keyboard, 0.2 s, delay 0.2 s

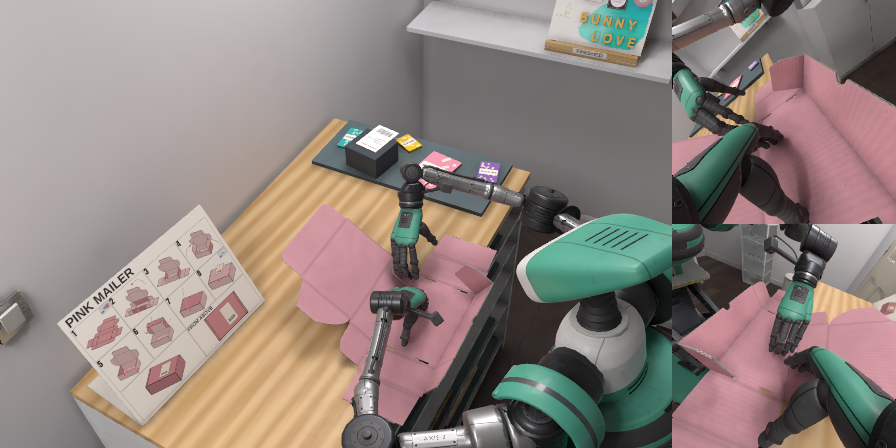R 114 1246 1171, 33 94 -8, -52 11 -85, 96, tips 15 -12 123, 21 104 125, 4 106 126, -12 106 122, -28 104 102. L 76 1298 1011, 0 100 3, -45 3 -89, 96, tips 15 11 122, 21 -106 124, 4 -107 125, -13 -106 122, -28 -103 103. Base. Camera 2173, -6 69 72, 100 8 0

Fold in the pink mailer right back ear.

R> d9 r14 s3 i2 e1 j6 x1 L> x9
